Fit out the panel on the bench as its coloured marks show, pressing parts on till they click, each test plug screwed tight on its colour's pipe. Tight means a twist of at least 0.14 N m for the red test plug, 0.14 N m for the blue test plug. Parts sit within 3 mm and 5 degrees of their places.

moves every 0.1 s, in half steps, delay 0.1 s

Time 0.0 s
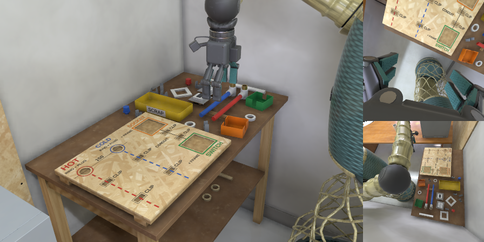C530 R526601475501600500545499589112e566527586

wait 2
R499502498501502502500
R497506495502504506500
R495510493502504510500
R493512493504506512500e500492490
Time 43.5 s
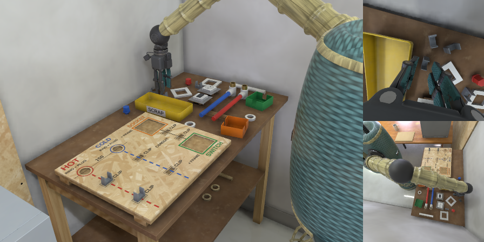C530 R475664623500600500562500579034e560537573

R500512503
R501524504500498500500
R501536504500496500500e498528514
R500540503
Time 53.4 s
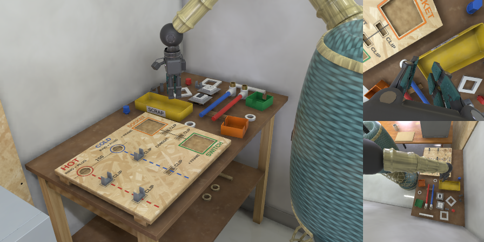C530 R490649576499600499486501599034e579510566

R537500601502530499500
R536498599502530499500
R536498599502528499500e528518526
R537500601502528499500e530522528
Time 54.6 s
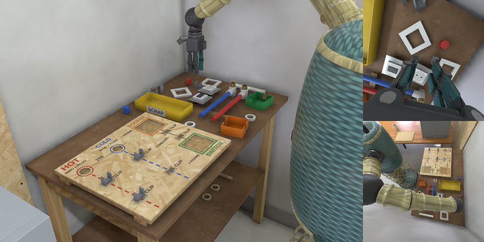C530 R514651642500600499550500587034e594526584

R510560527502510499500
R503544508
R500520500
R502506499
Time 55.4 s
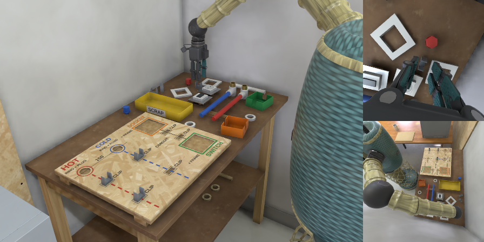C530 R516664650501600500557500582034e591535588

R500498497
R500496497
hold
R500498497
hold
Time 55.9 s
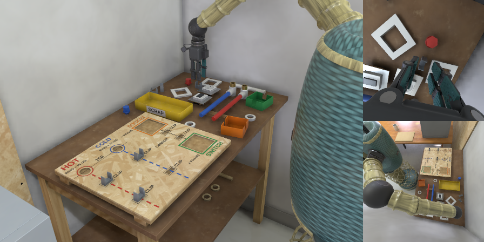C530 R516664650501600500557500582034e591535588

hold
R499510498500504500500
R496522498500508500500
R496534498500510500500
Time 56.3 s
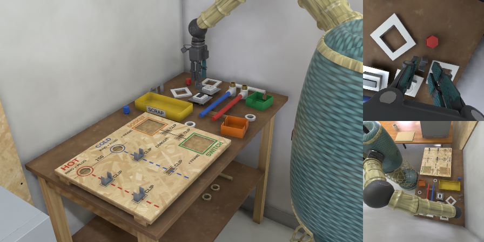C530 R516666650501600500558500581034e591535588

R498538497501508502500
R499536496
R499526498
R499512498
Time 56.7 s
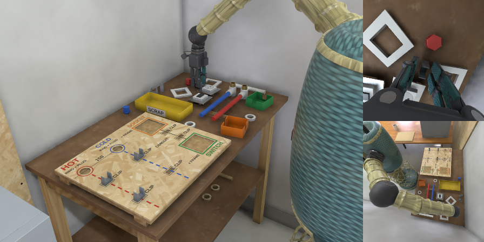C530 R516673649500600500562500579034e588539589

hold
hold
R502498499500500500466
hold
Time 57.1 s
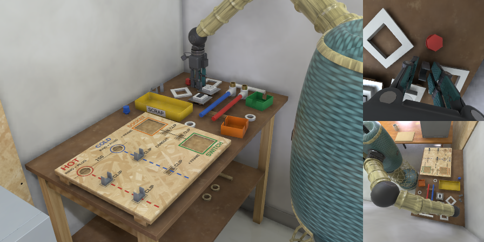C530 R516674649500600500562500579034e587540589

hold
hold
R499498498
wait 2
R499478496
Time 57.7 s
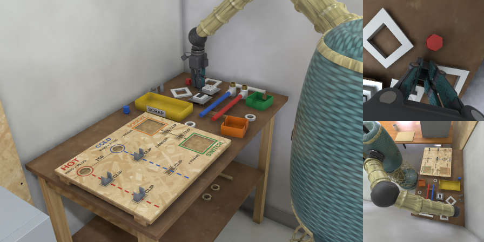C530 R516674649500600500562500579015e587540589

R498454490500498500500
R495434469500492500500e521454485
R492430444499486498500e524442478
R487446419499478498500e515442472
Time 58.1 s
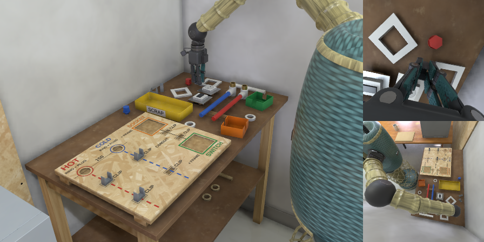C530 R515666647500600500560500580015e590534587

R481470401499474498500e504448470
R481490393499472498500
R483496392498470501500
R484500391498470501500
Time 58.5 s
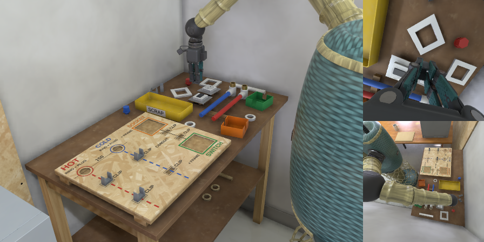C530 R512659624500600500542500591015e591520579

R482500391499472498500
R479500390499472498500e482474474
R477498391497470500500
R481500393498470501500
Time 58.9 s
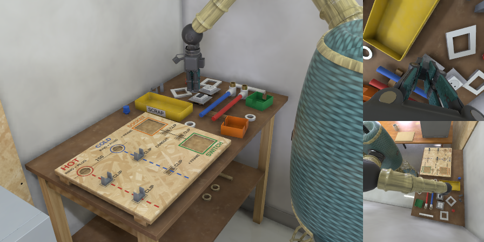C530 R508659603500600500524500597015e588515574

R483500392498472501500
R482500391500472500500
R479498390499472498500e471482469
R480500392499472498500
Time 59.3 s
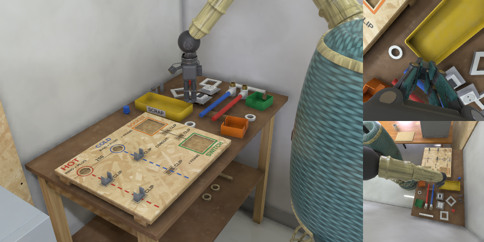C530 R505659580500600500502500600015e582509566

R481500393498470501500
R482500391498470501500
R482500391497470500500e466488465
R480500392497472500500e464492467
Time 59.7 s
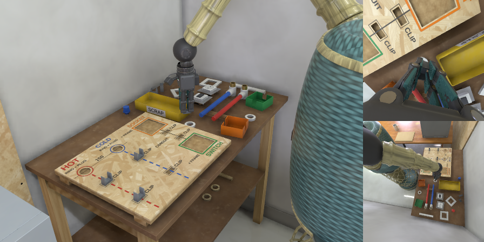C530 R501659556500600500480500598015e574505558

R481500393498472501500e462492463
R483500392500472500500e460492457
R482500391500472500500
R480500392498470501500
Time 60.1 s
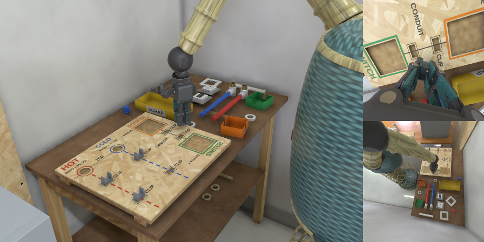C530 R497659532500600500459500591015e565502548

R480500392498470501500
R481500393497472500500
R482500391499472498500e459504456
R480500392500470500500e459504456
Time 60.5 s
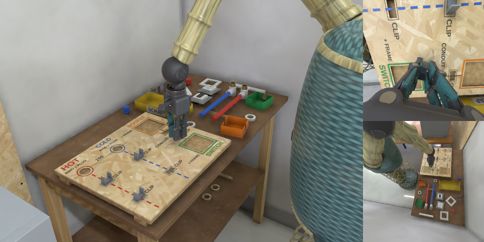C530 R493659509500600499440500580015e555501537

R480500392498470501500
R481502396498472501500
R484508404498476501500
R488514428498482501500
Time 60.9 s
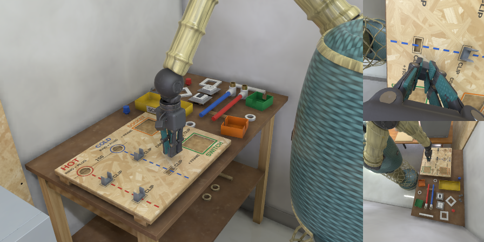C530 R489659486500600500424500565015e546502525

R492516457498488501500
R496510481
hold
hold
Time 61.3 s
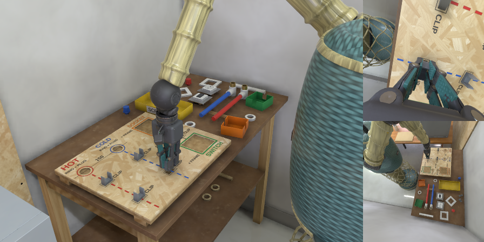C530 R487662475500600499418500557015e540504518

hold
hold
hold
R501500502
R500502503
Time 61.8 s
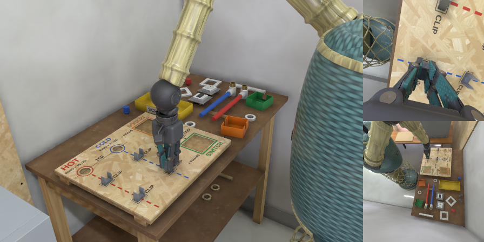C530 R487661475499600499418500557015e540504518

hold
hold
hold
R502500499
R503504500500498500500
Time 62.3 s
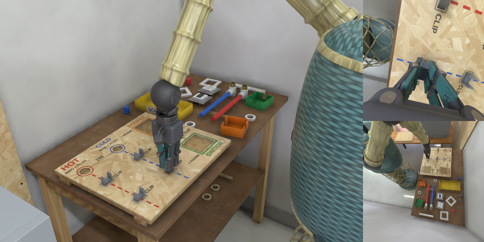C530 R487662475499600499418500557015e540505519

R501510502
R500516500
R500518500
R500518500
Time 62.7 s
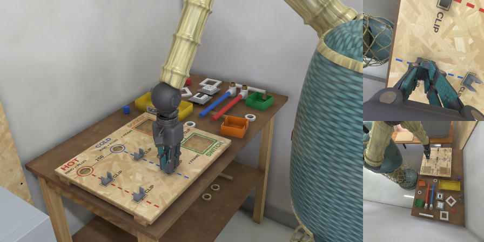C530 R487664475500600499418500557015e538506518

R500522500e486516500
R500524500e486518500
R498528501e483518493
R498536501
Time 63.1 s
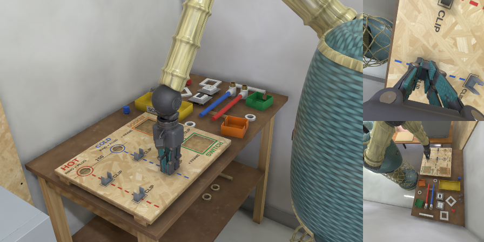C530 R488666475499600498418500557015e537507519

hold
hold
R500522500
R500510500
